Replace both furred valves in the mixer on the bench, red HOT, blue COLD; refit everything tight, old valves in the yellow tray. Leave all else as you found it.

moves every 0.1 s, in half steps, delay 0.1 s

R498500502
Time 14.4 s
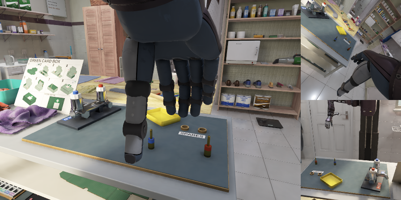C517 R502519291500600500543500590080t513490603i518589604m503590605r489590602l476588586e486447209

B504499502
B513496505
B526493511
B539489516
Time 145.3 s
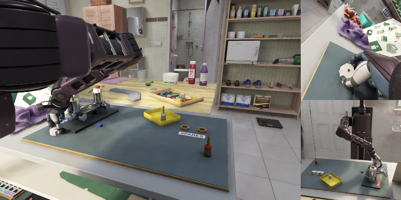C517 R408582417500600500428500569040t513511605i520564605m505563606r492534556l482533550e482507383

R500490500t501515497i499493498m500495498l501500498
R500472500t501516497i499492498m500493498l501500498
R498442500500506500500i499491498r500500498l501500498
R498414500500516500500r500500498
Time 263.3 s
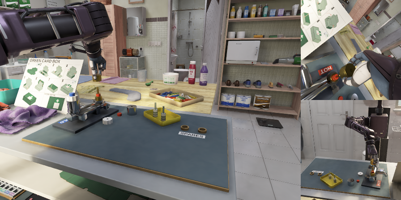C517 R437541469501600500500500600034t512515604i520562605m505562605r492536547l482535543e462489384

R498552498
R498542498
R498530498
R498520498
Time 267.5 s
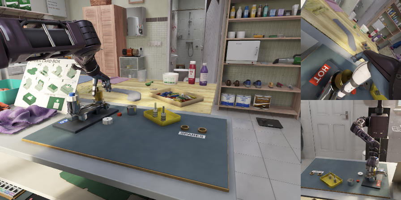C517 R440559475500600500550500587080t511484601i520588605m505589606r492534555l482532550e450498392

R489498537t502507503
R497498539t501509504
R513498534t500510504
R525498526t498510503
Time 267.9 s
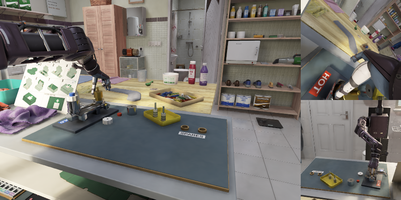C517 R439559482500600500550500587080t516487603i520588605m505589606r492534555l482532550e441503396

R537498511t496508503
R540500498
R542500484t490504501
R535502471t487500500
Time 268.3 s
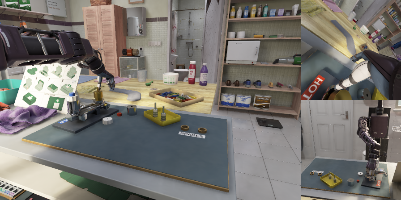C517 R445559484500600500551500586077t519499606i520588605m505589606r492534555l482532550e441504396

R519500462t488494498
R500498457t491491497
R482498461t495488497e537470483
R470498471t500490497e518472488
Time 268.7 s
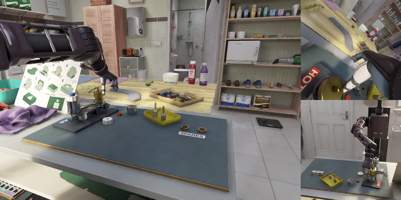C517 R448559477500600500550499586080t506494604i520588605m505589606r492534555l482532550e452500391

R462500485t503492498
R459500498t505493499
R460500514t508496500
R464500527t510499501
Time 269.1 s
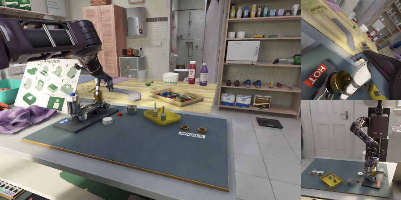C517 R442559475500600500550500587080t504484600i520588605m505589606r492534555l482532550e451498391

R478500537t510504503
R493500540t508507504
R513500534t505509504
R525500526t502510504
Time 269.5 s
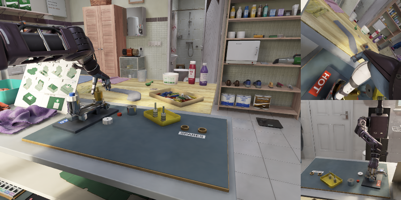C517 R439559481500600500550500587080t516483601i520588605m505589606r492534555l482532550e443501395

R535500512t499509503
R538500499t496508503
R540500484t493506502
R535502471t488504502
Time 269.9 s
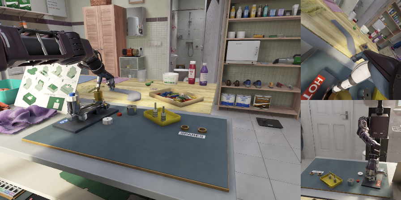C517 R444559484500600500551500586080t526492604i520588605m505589606r492534555l482532550e439505396

R523504461t485499500
R506504454t483492498e558470475
R484502458t487487496
R467500468t493486496
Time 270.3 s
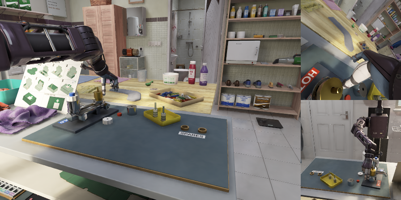C517 R449560478500600500551500586076t509500606i520588605m505589606r492534555l482532550e449501392

R459498485t498489496
R457500498t503490497
R460500514t507494499
R464500525t510498501
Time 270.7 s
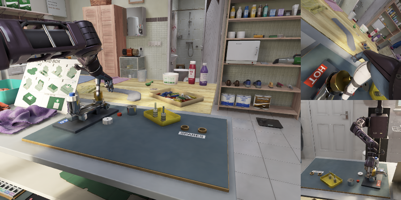C517 R441560475500600500550500587080t502483599i520588605m505589606r492534555l482532550e450498392

R478500537t512502503
R493500540t511506504
R513500534t508509504
R525500526t503510505
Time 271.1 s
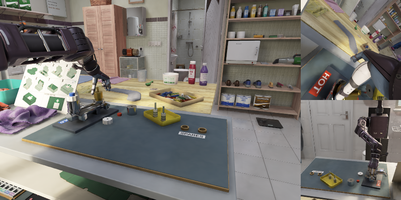C517 R439560481500600500550500587080t515481600i520588605m505589606r492534555l482532550e443502395

R535500512t500510504
R538500499t496509503
R538500485
R535502471t490505502
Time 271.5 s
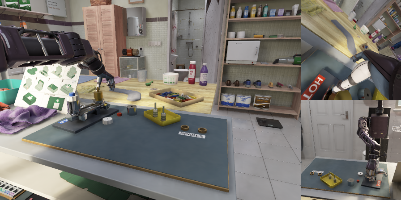C517 R444559484500600500550500586080t526491604i520588605m505589606r492534555l482532550e439505396

R523504461t488499500
R506504454t486492498e558468475
R484500458t485487496e541470480
R465500464t489483495
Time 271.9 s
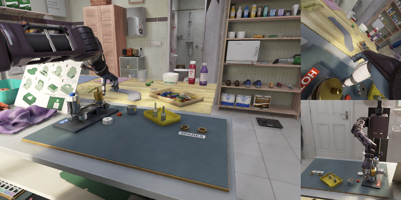C517 R448560477500600500551500586076t510500606i520588605m505589606r492534555l482532550e451500392

R450498471t495485495
R447500476t501488496
R460500483t505492498
Rt507499501
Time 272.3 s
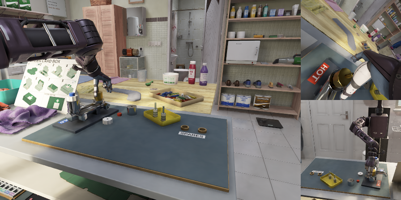C517 R440560472500600500550499587080t506485601i520588605m505589606r492534555l482532550e452497391

R495498497t506504503
R498498498
Rt502504502
R499498504
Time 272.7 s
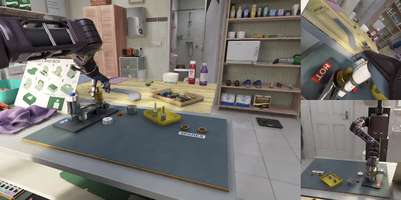C517 R439560472500600500550500587080t512488603i520588605m505589606r492534555l482532550e452497391

R505498515
R503498526
R491498530
R486500535t501505502
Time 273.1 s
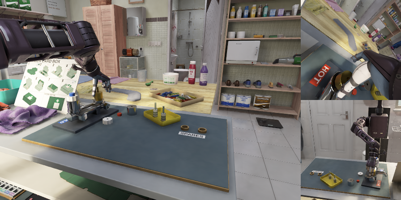C517 R440560475500600500550500587080t512484601i520588605m505589606r492534555l482532550e450498392

R491500540t502509504
R505502538t501510504
R520500531t499510504
R532500518t497509503
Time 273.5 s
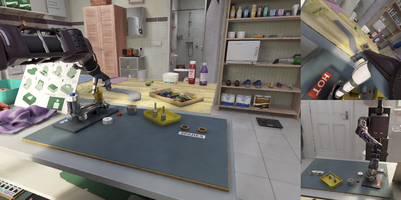C517 R439560483500600500550500586080t517487603i520588605m505589606r492534555l482532550e439504396

R540500505t495508502
R541500490t492506502
R538500476t488503501
R528500466t486498499
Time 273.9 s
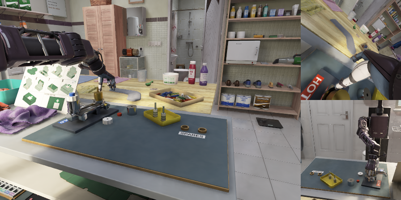C517 R446560483500600500551500586076t517500606i520588605m505589606r492534555l482532550e442504395

R513500459t489493497
R492500459t493489497
R477498464t500491498e530470486
R462500471t503492498
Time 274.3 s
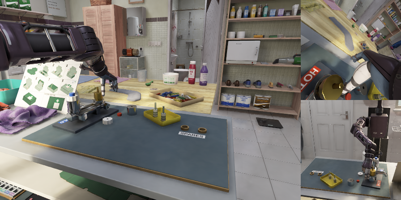C517 R447560476500600500550499586080t505493604i520588605m505589606r492534555l482532550e452500391

R448498475t506493499
R452498481t508495499
R468498490t508497500
Rt503501501
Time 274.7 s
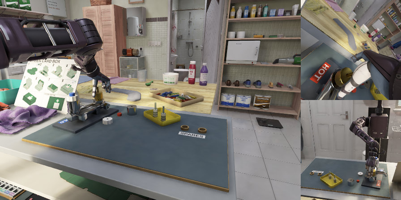C517 R440560472500600500550500587080t511487602i520588605m505589606r492534555l482532550e452497391

Rt500503501
hold
R497498496500498500500t499507502i500495501m500494500
R492500489500484500500t500514502i500488501m500488500
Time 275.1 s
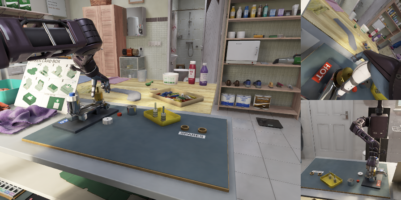C517 R439560472500600500550500587080t513489603i520588605m505589606r492534555l482532550e452497391

R488502482500470500500t500513501m500489500
R488504482500460500500i500494499m500489500
R491504485500456500500t500493500i500494499m500495500
R494502491498440500500i500498500m500495500
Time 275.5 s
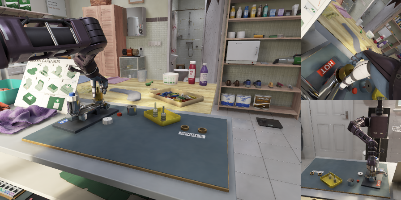C517 R438561470500600500532500595059t513503607i520575606m505575606r492534555l482532550e456496388

R495500495498424500500i500497500m500497500e530510478
R497498496500412500500t500504501i499500500l500501500
R498498498502416500500t500512502i499497500m500497499r500500499l500501499
R498498500502442502500t500512501i500499500m500499500r500500501l500500501
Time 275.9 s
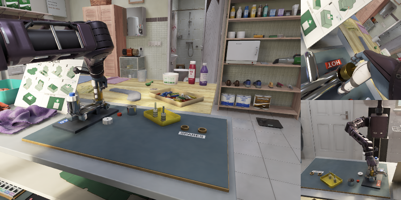C517 R437561469500600500477500597061t513498605i519572606m505571605r492534555l482533549e463501385

Rt500509499l500500501
Rt500503499i501501499
Rt500499500i500497500m500495500r500500499l500500499
Rt500502500r499500500l501500500
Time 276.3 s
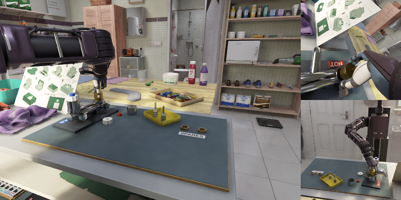C517 R437561469499600500466500594052t513506605i520571605m505570606r492534556l482533550e463504384

Ri500495500m500495500
Rt500502500i500495500m500495500
Rt500503500i500495500m500495500
Rt500503500i500495500m500495500
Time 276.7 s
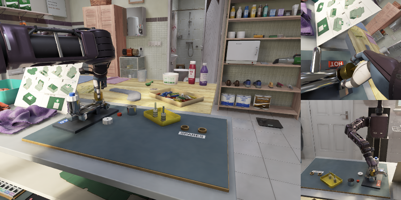C517 R437561469499600500466500594044t513508605i520565606m505564606r491534556l482533550e463504384

Ri500494500m500500499
Rt500504500i500499500
Rt500505500
hold
Rt500505499
Ri500496499m500498500
Rt501509498i499493498m500495499r500500498l500500498
Rt501515497i499490498m500493498
Rm500493498r500500497
Rt501515498l501500498
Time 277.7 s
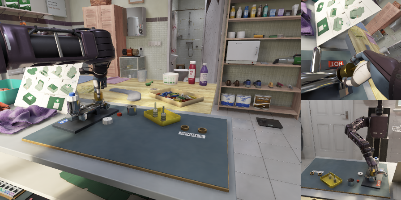C517 R437561469500600500466500594035t512515604i520563605m505563605r491534554l482533549e463504384

Rr500500498
Rt501513498i499492499m500495499r500500498l501500498
Rt501510498i499493499m500496499r500500498l500500498
Rr500500498
R498498498500516498500t501508499i499494499m500497499r500500498l500500498
R498498498500548498500t501507499i500495499r500501498l500501498
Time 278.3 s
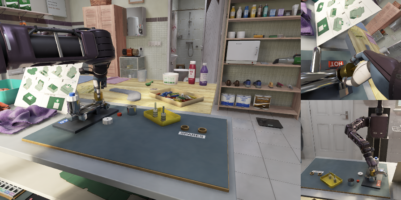C517 R437561469500600500467500594035t512515604i520563605m505563605r491534550l482533545e463504384

R498498498500576498500t501505500i500496500m500498500l500501499e489464506
R498498498500594500500
R498498498500604500500t501504500r500501501l500500501
R498498498502610500500i499495499
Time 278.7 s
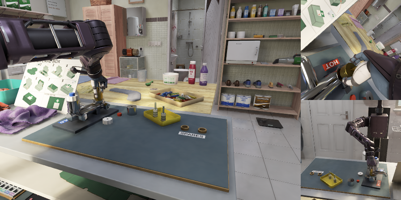C517 R437561469500600499524501597036t512515605i521563606m505564605r492535549l482534544e459497387

R498500498502614500500t502505499
R498500498500614500500e409506546
R498498498500606500500t501504499i499497499
R496496499500572498500t500502500i500499500m500499500
